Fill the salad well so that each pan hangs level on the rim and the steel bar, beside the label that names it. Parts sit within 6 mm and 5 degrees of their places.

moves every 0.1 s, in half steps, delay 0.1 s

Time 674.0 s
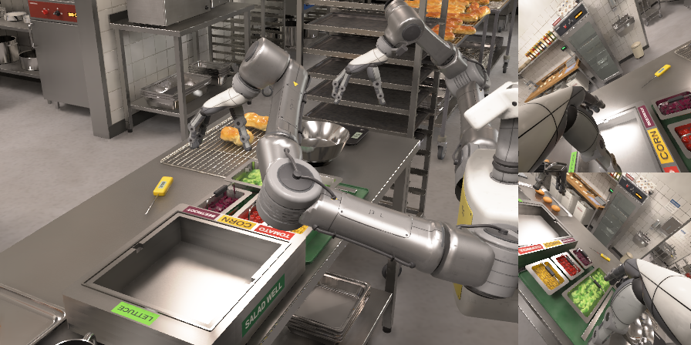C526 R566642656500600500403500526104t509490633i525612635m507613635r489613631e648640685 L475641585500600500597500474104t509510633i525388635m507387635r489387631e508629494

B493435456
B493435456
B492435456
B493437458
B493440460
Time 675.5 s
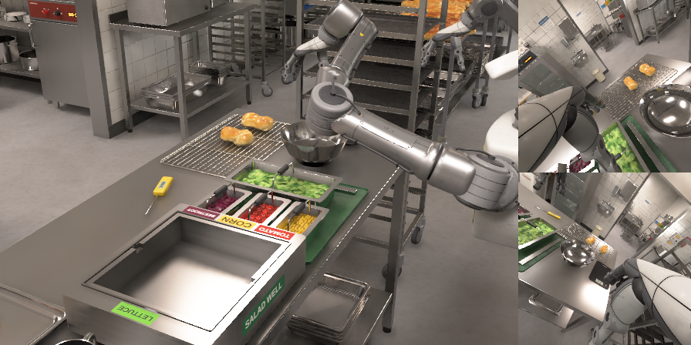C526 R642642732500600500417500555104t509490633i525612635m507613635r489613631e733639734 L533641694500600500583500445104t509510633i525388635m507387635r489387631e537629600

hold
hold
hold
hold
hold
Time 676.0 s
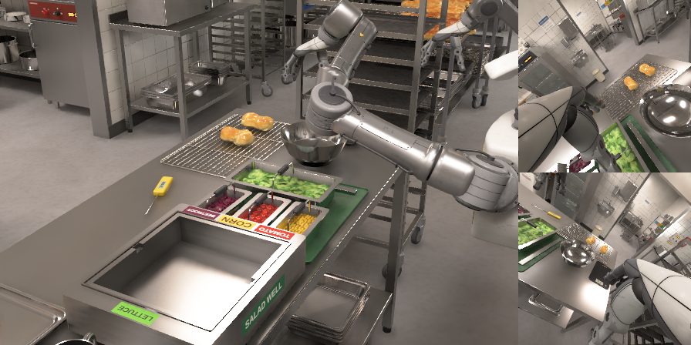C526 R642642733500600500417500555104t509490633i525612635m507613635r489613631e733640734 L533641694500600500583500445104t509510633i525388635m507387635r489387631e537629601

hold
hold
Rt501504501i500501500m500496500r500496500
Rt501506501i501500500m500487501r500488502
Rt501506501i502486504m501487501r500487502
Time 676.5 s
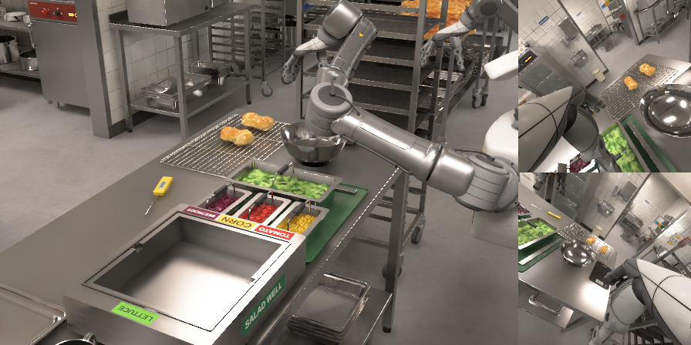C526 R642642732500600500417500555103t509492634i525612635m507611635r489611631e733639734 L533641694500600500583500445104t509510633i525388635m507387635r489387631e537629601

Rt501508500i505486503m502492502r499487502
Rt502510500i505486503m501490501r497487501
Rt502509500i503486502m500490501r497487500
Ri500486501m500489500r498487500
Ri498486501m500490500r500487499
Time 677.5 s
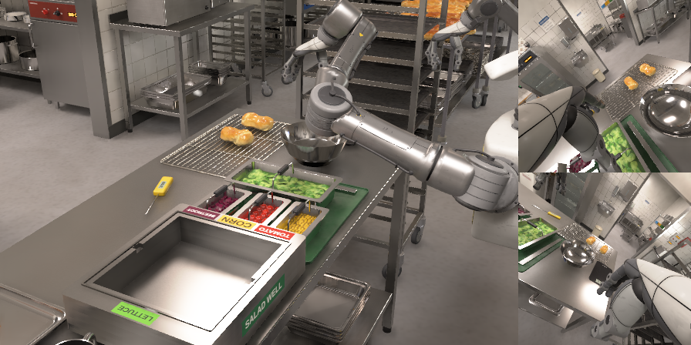C526 R642642732500600500417500555051t511507634i527571639m507577637r487569630e733639734 L533641694500600500583500445104t509510633i525388635m507387635r489387631e537629600

Ri499495498m500490498r501488495
R503496494i499496499m500490498r501489494
Ri499496498m499490497r501489494
R501496494i499495498m499491497r501490493
Rm499492497r501490493
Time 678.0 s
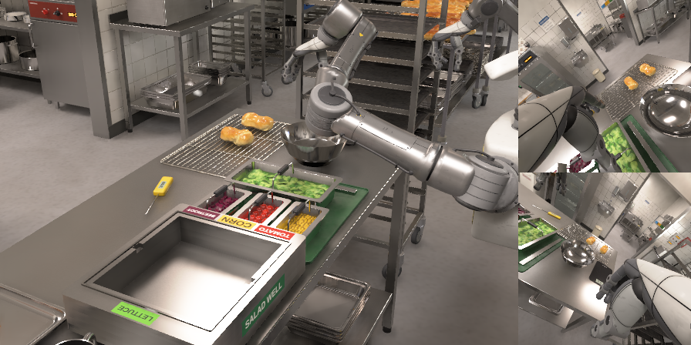C526 R642642732500600500417500555037t511507634i525560636m506561634r488551622e733639734 L533641694500600500583500445104t509510633i525388635m507387635r489387631e537629600

Ri499496498r500491493
Ri499496498m500497499r501491492
R502500496i499496498r501494493
R503502494496500500500r500496494
R501506490490500501500r500498495
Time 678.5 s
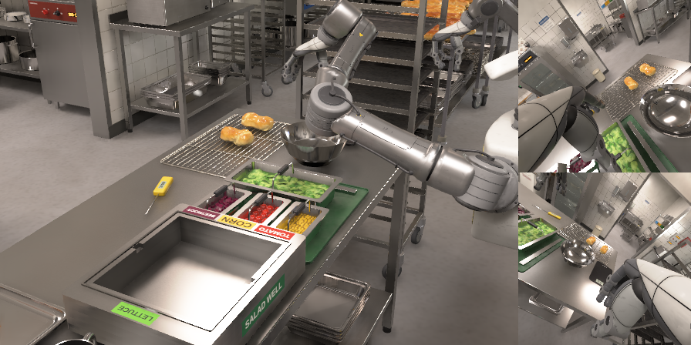C526 R642642732500600500417500555031t511507634i524554633m506554631r490537610e733639734 L533641694500600500583500445104t509510633i525388635m507387635r489387631e537629600

R501514486484498501500r500498496
R502520482476498502500t500499500r500499496
R502524476466498503500r500499496
R503526472458498502500
R505526466450498501500
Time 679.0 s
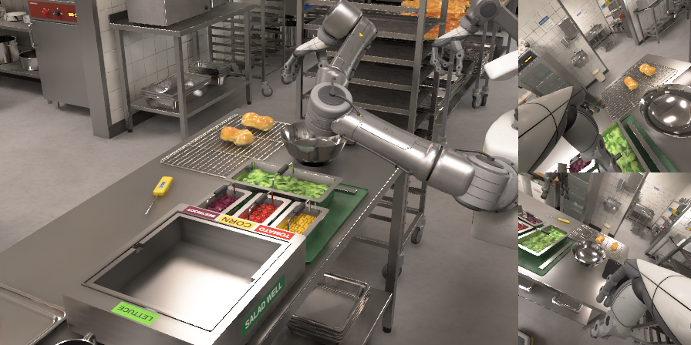C526 R642647727499597478416511553032t511506634i524553633m506554631r489535603e733645736 L533641694500600500583500445104t509510633i525388635m507387635r489387631e537629601

R505524462442498501500t500501500
R504518460436496502500
R500506456429496504500
R492490453425498505500
R480466452423502509500
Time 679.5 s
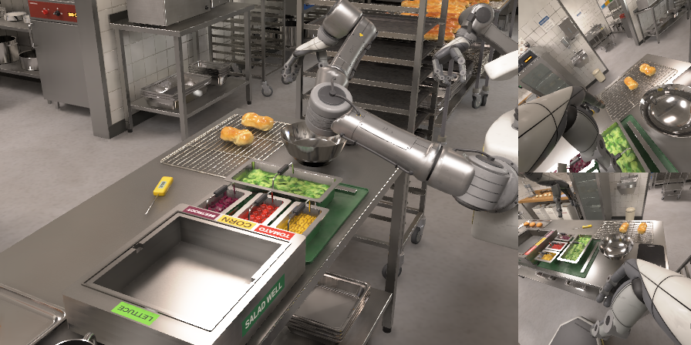C526 R643650715498570429414535537031t511507634i524553633m506554631r489535602e733659738 L533641694500600500583500445104t509510633i525388635m507387635r489387631e537629600

R464438451419508511500e489536507
R452412453415514510500e491518505
R445396465413518508500e496502504
R439390486411524504500e498496502
R435392510406528495500e498494502
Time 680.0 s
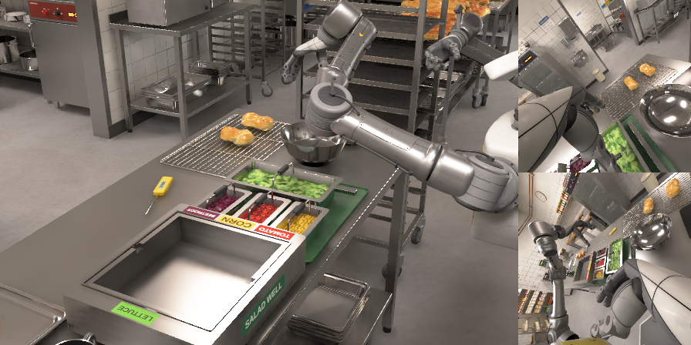C526 R631627704486504401413548514031t511507634i524553633m506554631r489535602e731666740 L533640694500600500583500445104t509510633i525388635m507387635r489387631e537629600

R430402538397530489500e498496502 Le502504504
R424418565389532480500e498496500
R417444595386534472500e498494502
R413480619381536463500e498494502
R411528635377538457500e500492500
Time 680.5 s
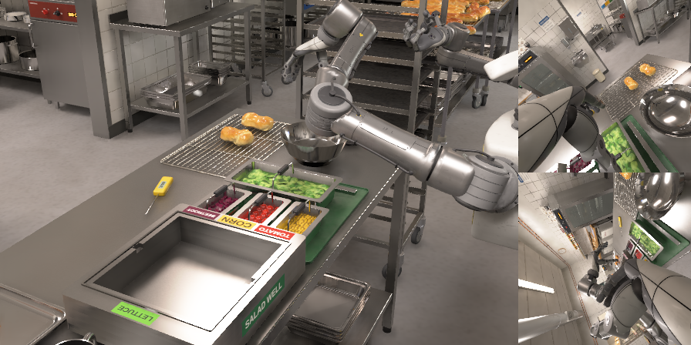C526 R610604722456430444423562483031t511507634i524553633m506554631r489535602e730663740 L533641694500600500583500445104t509510633i525388635m507387635r489387631e537629601

R416572645376542451500e498488500
R428612648376542447500e491500505
R443624635384538451500e479508510 Le501502506
R454616608395530460500e468514515
R451608572403518467500e452522524
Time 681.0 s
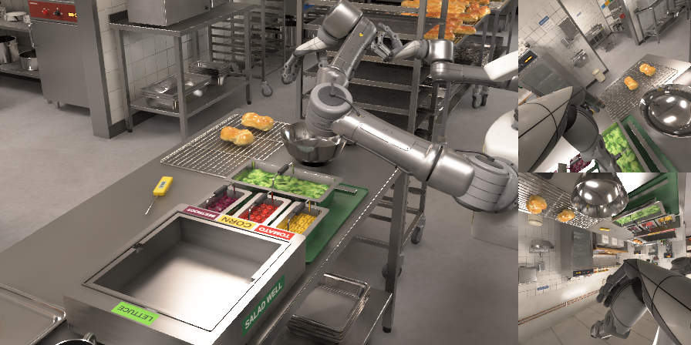C526 R589628764425447540435549442031t511507634i524553633m506554631r489535602e728663741 L533640694500600500583500445104t509510633i525388635m507387635r489387631e537630601

R437588534404506475500e427536529
R416562496403492485500e403546533
R393524462402482497500e383552531
R378492433405476503500e359544527
R364470405409470504500e348532518
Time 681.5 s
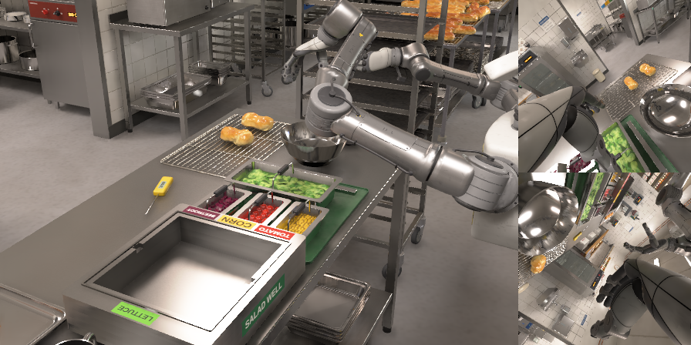C526 R567647768418505556443493418031t511507634i524553633m506554631r489535602e708673748 L533640694500600500583500445104t509510633i525388635m507387635r489387631e537630601

R361456377414464500500e339516507
R363444349420460495500e332494497
R371442330431460488500e335480485
R387468333448464471500e348460476
R411524371479476448500
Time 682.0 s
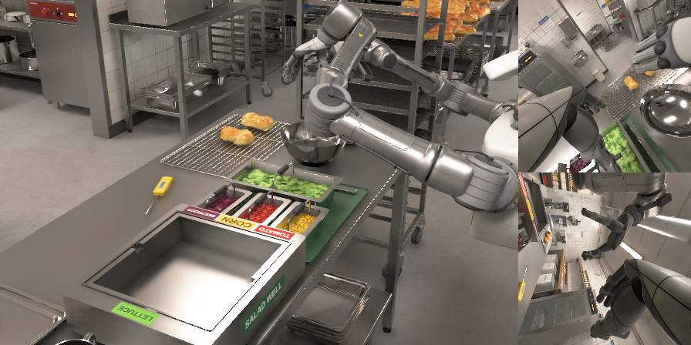C526 R531638732408537512466439429031t511507634i524553633m506554631r489535602e667676749 L533641694500600500583500445104t509510633i525388635m507387635r489387631e537630601

R453582441514490433500
R497610510535500429500
R529610551540504431500
R548594567540506435500
R560576568536506437500
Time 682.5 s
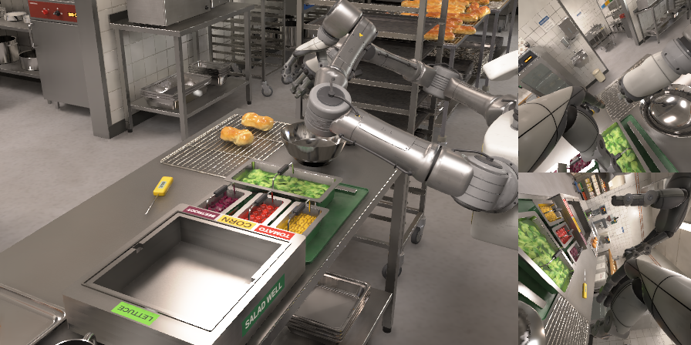C526 R527664728443580519443479421031t511507634i524553633m506554631r489535602e649661746 L533641694500600500583500445104t509510633i525388635m507387635r489387631e537629601

R565554558530504440500e487446491
R562532542519502444500e479448486
R555510513505500448500e468450481
R536492477490498457500e456458476
R517476449481496466500e450464471
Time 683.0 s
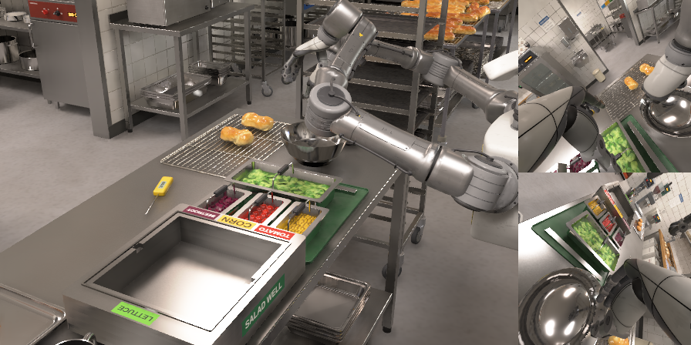C526 R544675739487593533442520421031t511507634i524553633m506554631r489535602e647648744 L533640694500600500583500445104t509510633i525388635m507387635r489387631e537629601

R504470436476494476500e452472472
R498468438477494484500e458478474
R499472446479494488500e466482477
R498474452483494492500e470484479
R499478462486496495500e475490484
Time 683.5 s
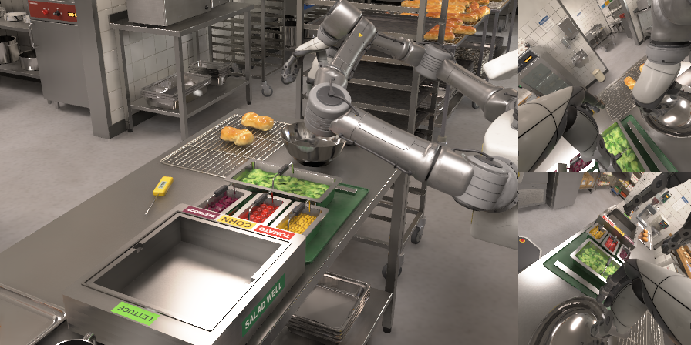C526 R546669724503599514450514414031t511507634i524553633m506554631r489535602e638640738 L533641694500600500583500445104t509510633i525388635m507387635r489387631e537629601

R500484474490498495500e479496488
R499490484e485498491
hold
hold
hold
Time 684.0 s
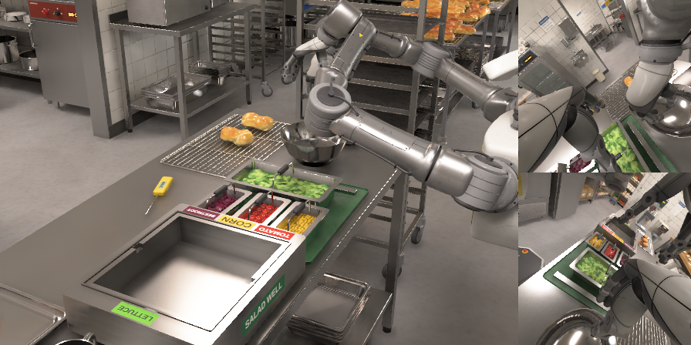C526 R545666719505599509452510413031t511507634i524553633m506554631r489535602e635638736 L533641694500600500583500445104t509510633i525388635m507387635r489387631e537629601

L497508492t500498501i500502501m500502500r500502500e497494490
R502498496 L489524485500498498500t501495501i500505501m500505500r500505500e490492475
L478542476498498496500t501492501i500508501m500508500r500508500e483510470
L471558469498496496500t502491500i500508499m500510500r500510500
L463574464496496496500t502490500m500511500r500511500
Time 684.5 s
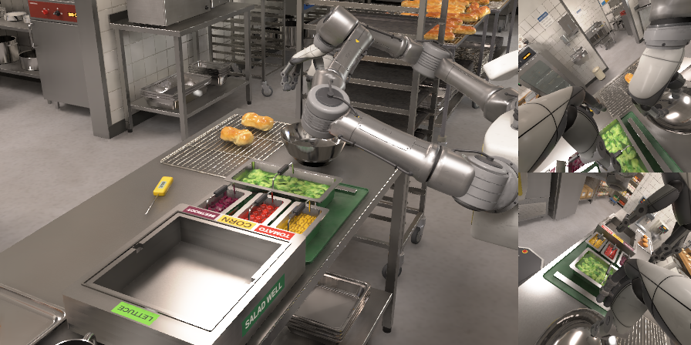C526 R546666719505599509452510413031t511507634i524553633m506554631r489535602e635638736 L530647691502600499584498446092t510503634i525398638m506394635r489393631e535629596

L459582462497496494500t502491500i500502498m500511500r500511500
L457584460497496494500t502491500i500503499m500511500r500511500
L461584460497496494500t502490500i500507500m500511500r500511500
L461586460496494496500t502490500i500510500m500511500r500511500
L465588465498496496500t502490500i500511500m500511500r500511500e481550462
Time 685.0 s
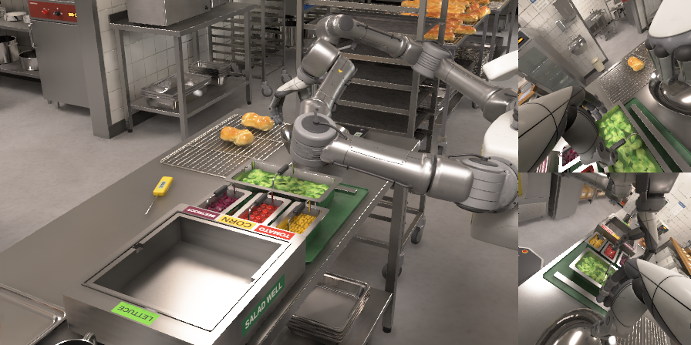C526 R545666719505599509452510413031t511507634i524553633m506554631r489535602e635638736 L519669682507600496586492449064t512488634i525405635m506411635r489411631e527642586

L469588469498496496500t502490500i500511500m500511500r500511500
L474584476498496496500t501491500i500511500m500505500r500505500
L486572483t500498500i500511500m500504500r500504500
L493554489t500498500i500505500
L499534494t500501500i500501500m500501500
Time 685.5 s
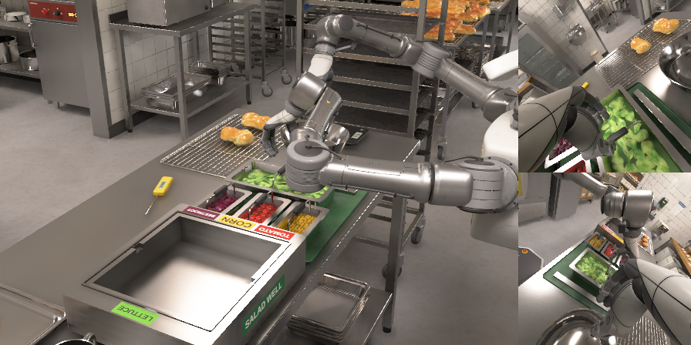C526 R545666719505599509452510413031t511507634i524553633m506554631r489535602e635638736 L512691675510599495587489452039t514477634i525422636m506423635r489422631e524655578

L500518496500500500500t500494499i500502499m500502499
L502508498t500499500i500502500m500501500
L502502498t500499500i500501500
Lt500495499i500503500m500502500
L500498498t500499500i500501500m500499500
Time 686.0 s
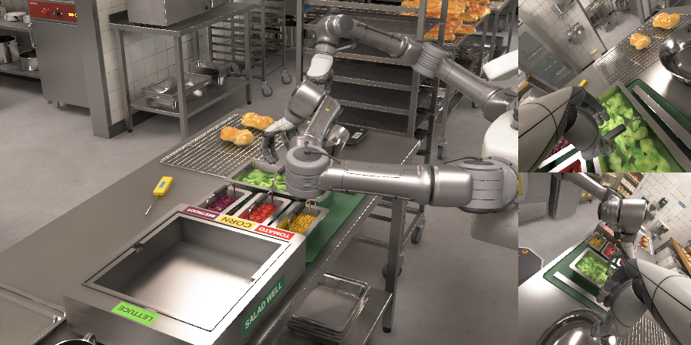C526 R545666719505599509452510413031t511507634i524553633m506554631r489535602e635638736 L512695675510599495587489452035t514475634i525424635m506424635r489423631e523658577

Lm500499500
Li500499500
hold
Lt500501500
L504496498
L504496496
hold
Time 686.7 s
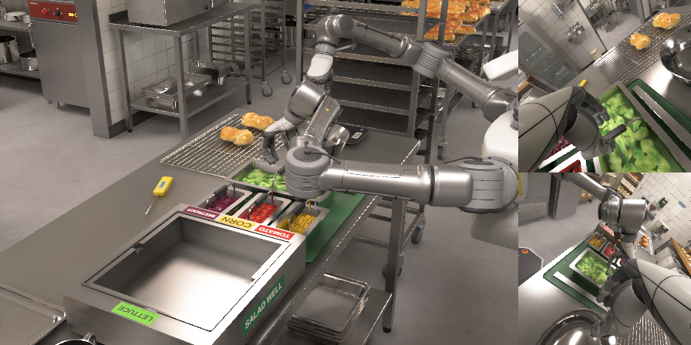C526 R545666719505599509452510413031t511507634i524553633m506554631r489535602e635638736 L512695675510599495587489452034t514474634i525424635m506424635r489423631e523658577

hold
hold
L502506498
L502516500
L504526500
L504532498
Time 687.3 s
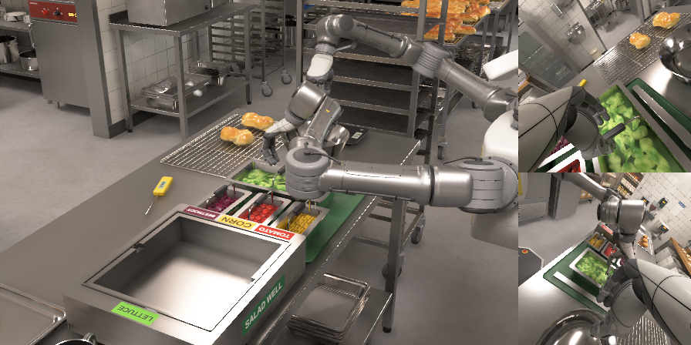C526 R545666719505599509452510413031t511507634i524553633m506554631r489535602e635638736 L512696675510599495587489452034t514475634i525424635m506424635r489423631e523659576

L502530498
L502522498
L502510498
hold
hold
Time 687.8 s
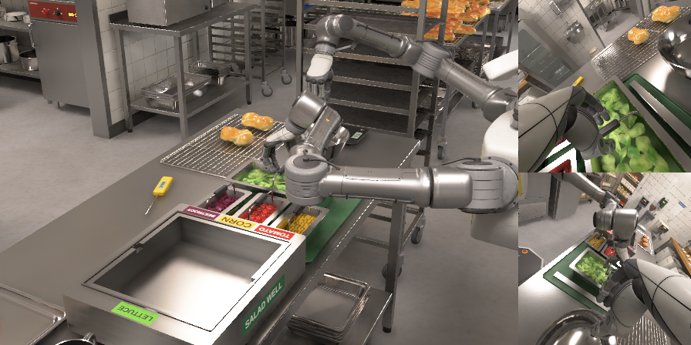C526 R545666719505599509452510413031t511507634i524553633m506554631r489535602e635638736 L512703675510599495587489452034t514475634i525424635m506424635r489423631e523663576

Lt501492500i500506500m500508500
Lt503484499i501512497m500511497
Lt503483498i501513496m500512495
Lt503482497i499512496m500512495
Lt503482496i498511496m500511494
Lt504481495i498512495m499511494
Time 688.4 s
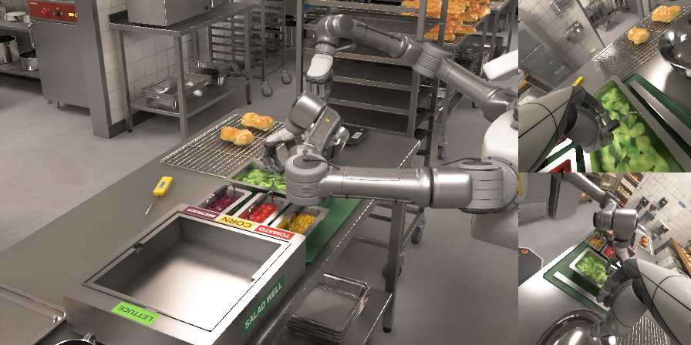C526 R545666719505599509452510413031t511507634i524553633m506554631r489535602e635638736 L512703675510599495587489452010t517462634i526435633m506435632r489423631e523663576

Lt504477493m499511494
Lt505475491
hold
L502500498500500500500
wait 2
L502492498
L502484498
L500474498
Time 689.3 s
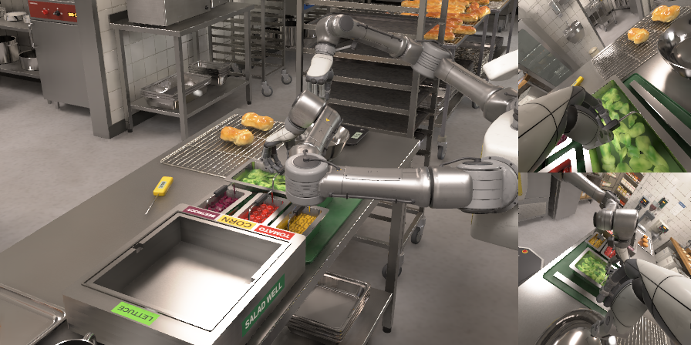C526 R545666719505599509452510413031t511507634i524553633m506554631r489535602e635638736 L513703675510599494587488452008t517460635i526436632m506436632r489423631e523663576

L502466498e500480504
L504468498e501480506
L504470498
L502478498
L500486498
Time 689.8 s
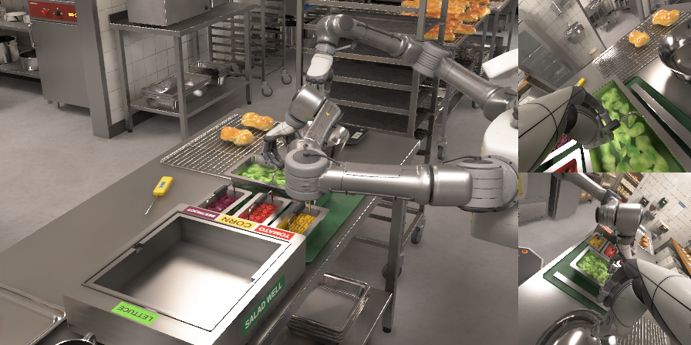C526 R545666719505599509452510413031t511507634i524553633m506554631r489535602e636638737 L513698675510599495587488452008t517460635i526436632m506436632r489423631e523659576

hold
hold
hold
hold
L502492498
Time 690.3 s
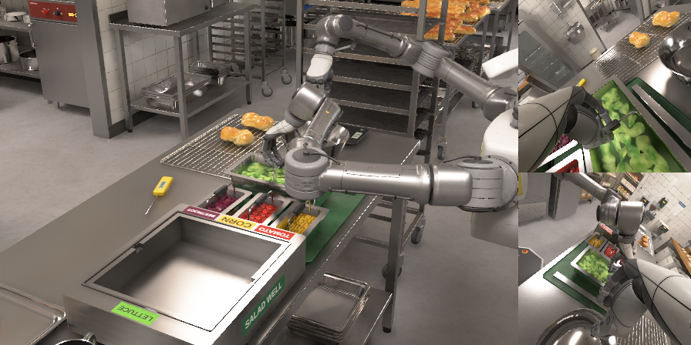C526 R545666719505599509452510413031t511507634i524553633m506554631r489535602e636638736 L512697675510599494587488452008t517460635i526436632m506436632r489423631e523659576

L502486498
L502472498
L502450498
L502428498
L502408498
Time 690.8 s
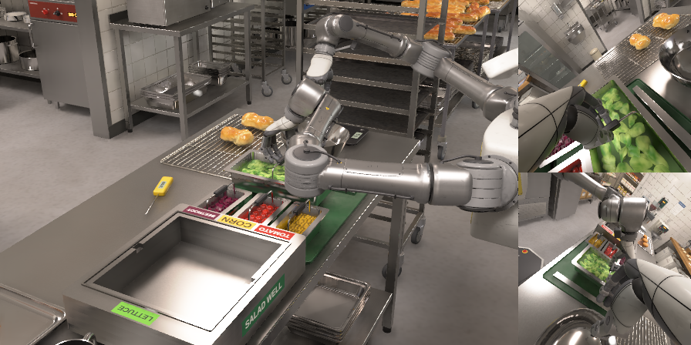C526 R545666719505599509452510413031t511507634i524553633m506554631r489535602e636638736 L512693675510599494587488452008t517460635i526436632m506436632r489423631e523657577

L501392494
L492394477e507446495
L476416450e501458466
L461442422e495476441
L450462407e493490423
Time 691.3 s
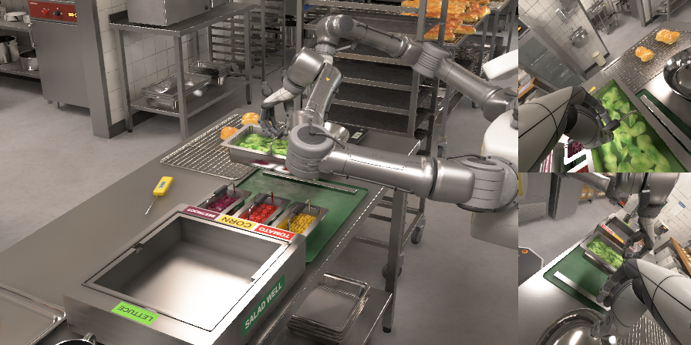C526 R546667720505599509452510413031t511507634i524553633m506554631r489535602e636638736 L510670671510599495587489452008t517461635i526436632m506436632r489423631e524644574

L447476401e495498419
L449482401498500498500e499500422
R503502494 L451480403e503498422
R497510486 L450478405e505500428
R490524473 L451478403e509498428
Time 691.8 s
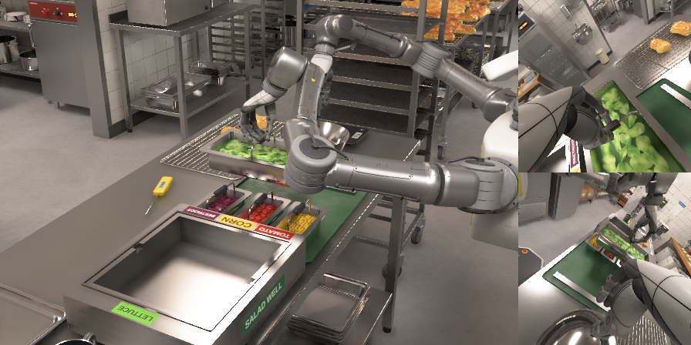C526 R545667719505599509452510413031t511507634i524553633m506554631r489535602e635639736 L496665646511599494587488452008t517461635i526436632m506436631r489423631e523643552

R482538458 L451482403e512498431
R475552445 L452480407498500500500e513498441
R470562437 L457482418e512498453
R470568437 L468482435e509498467
R473572439 L478486454e508498475
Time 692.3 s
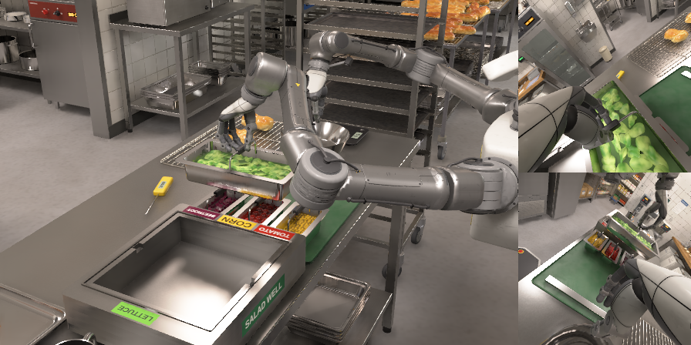C526 R539678707506599509452511413031t511507634i524553633m506554631r489535602e630644734 L483661622511599494587487452008t517461635i526436632m506436631r489423631e527642534

R477576446 L489486471
R480576454 L495488486
R487572467 L499490494
R494560479 L502492496
R501542492
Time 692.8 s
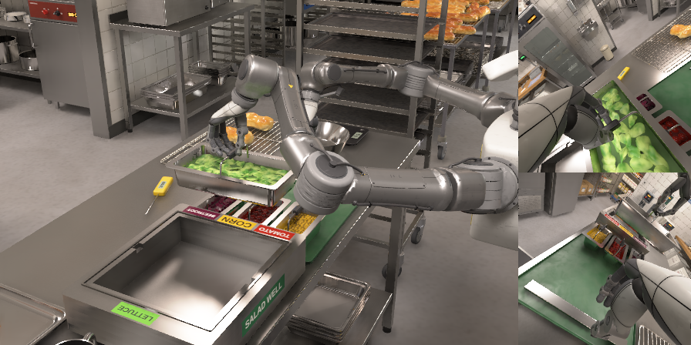C526 R532698694506599509452511413031t511507634i524553633m506554631r489535602e624654731 L478660614511599494587487452008t517461635i526436632m506436631r489423631e528642529

R502524496
R504512498
R504504500 L504492500
R504500500
hold
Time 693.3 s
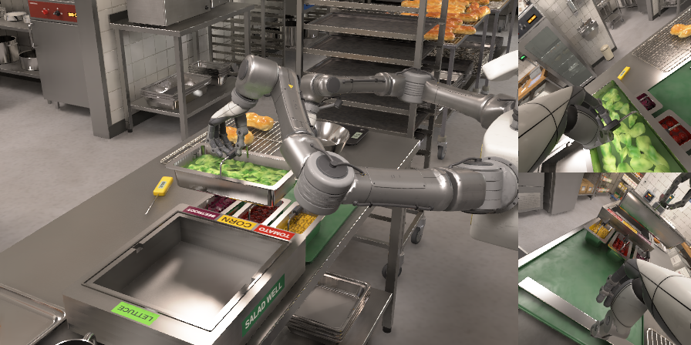C526 R531705693505599509452510413031t511507634i524553633m506554631r489535602e623658731 L478660613511599493587487452008t517461635i526436632m506436631r489423631e528641529

hold
hold
R506498501
R508498503e496496498 L506490503
L508490503
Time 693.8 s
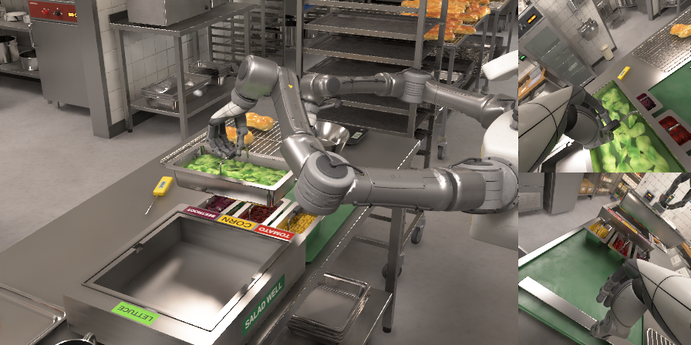C526 R531705693505599509452510413031t511507634i524553633m506554631r489535602e623658731 L478660613511599493587487452008t517461635i526436632m506436631r489423631e528642529

R506496503
hold
hold
R504508500
R504520500498500500500
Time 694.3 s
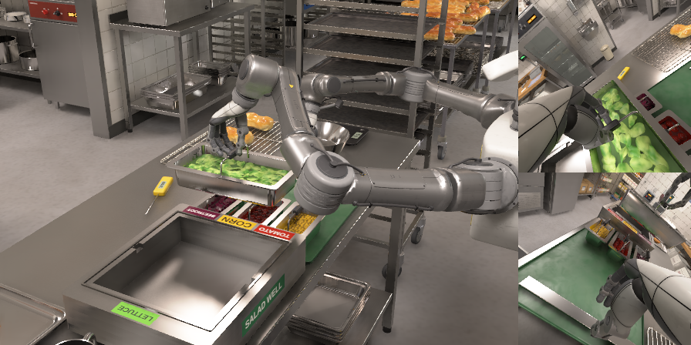C526 R532705693505599509452510413031t511507634i524553633m506554631r489535602e624657732 L478660614511599493587487452008t517461635i526436632m506436631r489423631e528642529

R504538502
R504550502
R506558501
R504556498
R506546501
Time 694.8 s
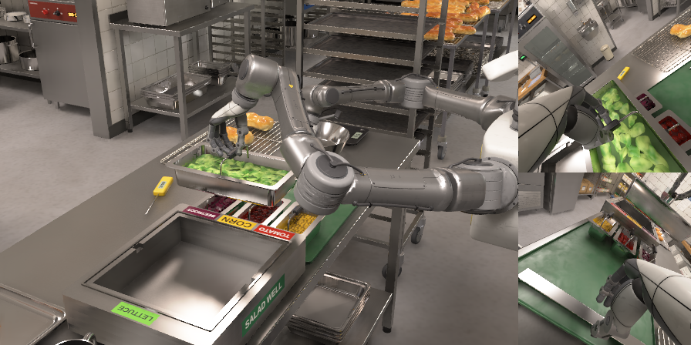C526 R532716693505600508452510413031t511507634i524553633m506554631r489535602e624664732 L478660614511599493587487452008t517461635i526436632m506436631r489423631e528642529

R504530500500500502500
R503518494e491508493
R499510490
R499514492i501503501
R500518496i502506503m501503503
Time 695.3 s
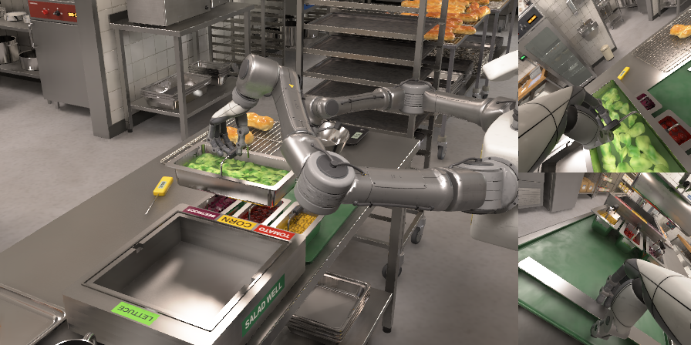C526 R531723692505600508452509413028t511507634i523550631m506552630r489535602e624668731 L479660614511599494587487452008t517461635i526436632m506436631r489423631e528641529

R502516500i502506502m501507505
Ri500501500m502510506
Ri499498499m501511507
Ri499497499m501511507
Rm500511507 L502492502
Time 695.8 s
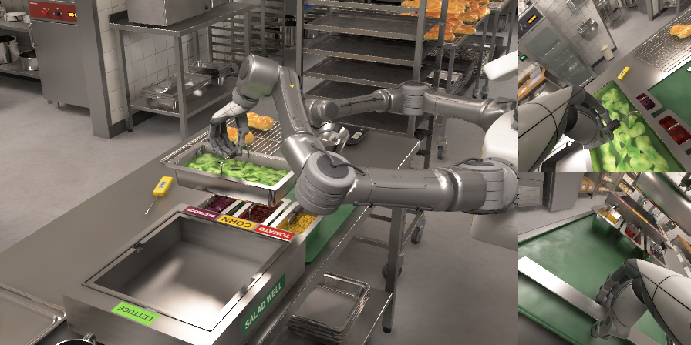C526 R530724691504600508452509413029t511507634i524556633m506548626r489535602e623669731 L479660614511599493587487452008t517461635i526436632m506436631r489423631e528642529

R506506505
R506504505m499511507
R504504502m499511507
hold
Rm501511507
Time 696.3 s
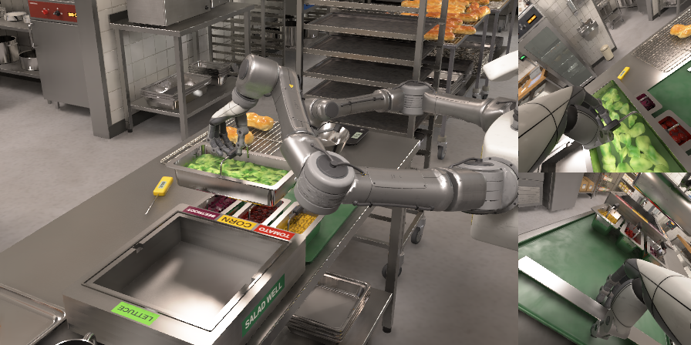C526 R531724692504600508452509413029t511507634i524554633m505550626r489535602e623668731 L478660614511599493587487452008t517461635i526436632m506436631r489423631e528642529

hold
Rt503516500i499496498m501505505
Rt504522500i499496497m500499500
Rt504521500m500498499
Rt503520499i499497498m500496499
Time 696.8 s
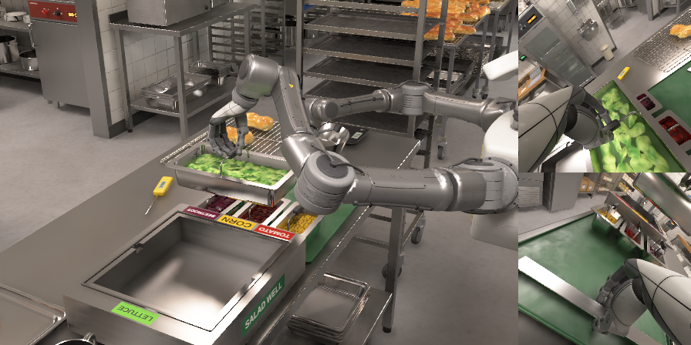C526 R530724692504600508452509413019t513516635i523552631m506550626r489535602e623668731 L478660614511599493587487452008t517461635i526436632m506436631r489423631e528642529

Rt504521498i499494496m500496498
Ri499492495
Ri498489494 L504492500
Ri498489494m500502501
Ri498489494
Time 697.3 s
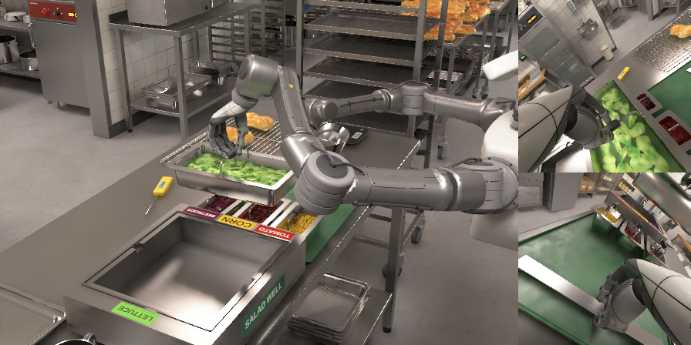C526 R531725692505600508451510413014t513519636i524553631m506545624r489535602e623668731 L478660614511599493587487452008t517461635i526436632m506436631r489423631e528642529

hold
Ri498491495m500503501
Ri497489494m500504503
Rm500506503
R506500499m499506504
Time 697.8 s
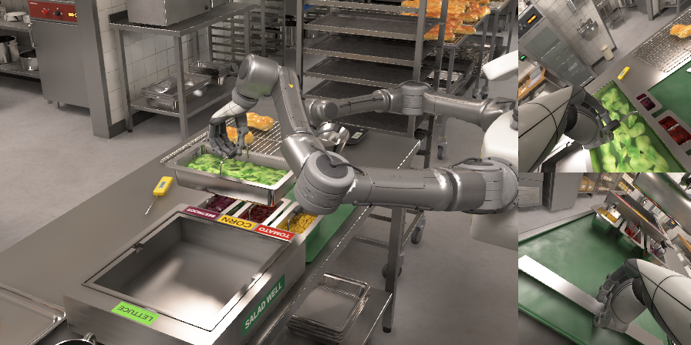C526 R530725692505600508451510413015t513519636i525553631m506547624r489535602e623668731 L478660614511599493587487452008t517461635i526436632m506436631r489423631e528641529

R506494499m499507505
R504488498m500506505
R504478500
R504474500i497492495m501494496
R504474500i497489494m500490493
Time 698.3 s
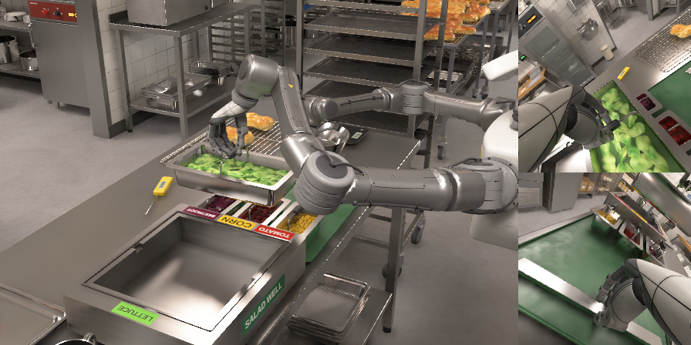C526 R531723692505600508451510413015t514523636i525553631m505554629r489535602e623668731 L478660614511599493587487452008t517461635i526436632m506436631r489423631e528642529

R504478498m500492494
Ri497489494m500499500
R504490500m500503502
Ri496489494
hold
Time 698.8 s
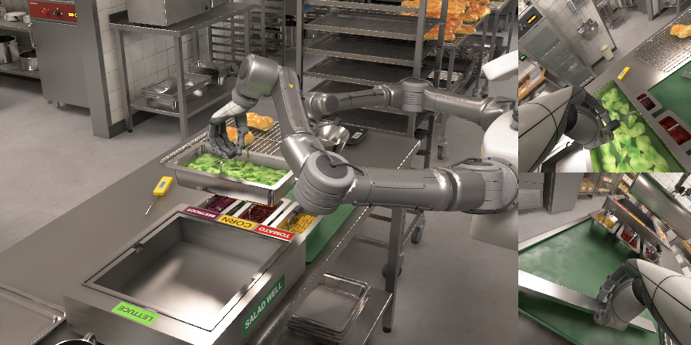C526 R531719692505600508452509413009t514525635i523555632m506546624r489535602e623666731 L478660614511599493587487452008t517461635i526436632m506436631r489423631e528641529

hold
R504502498500502500500
R502508496500504500500
R500514496500506500500
R500514496500506500500
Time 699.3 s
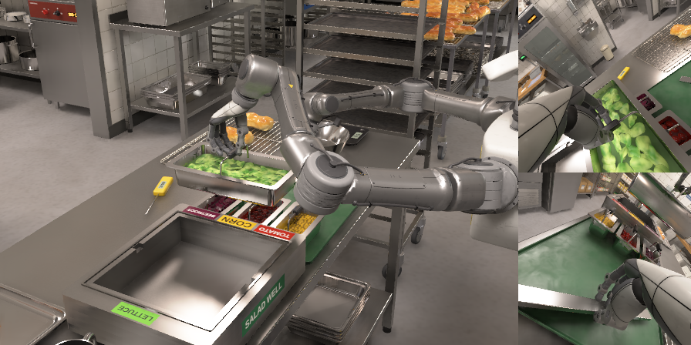C526 R530720691505600508451509414009t514526635i527554631m505548625r489535602e623666731 L478660614511599493587487452008t517461635i526436632m506436631r489423631e528641529

R500512496500506502500
R502510496500506502500
R504508498
R504506500500502500500
hold
